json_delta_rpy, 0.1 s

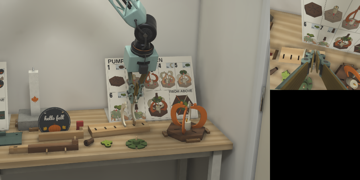R 866 309 147, -4 36 -93, 100 7 -1, 5. Camera 496 -1326 728, 21 93 -31, 98 -22 2

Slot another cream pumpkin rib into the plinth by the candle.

{"arm": {"position": {"x": 5.6, "y": -3.5, "z": 6.5}, "rotation": {"roll": -1.1, "pitch": 0.6, "yaw": -3.6}, "grip": 0.00}}
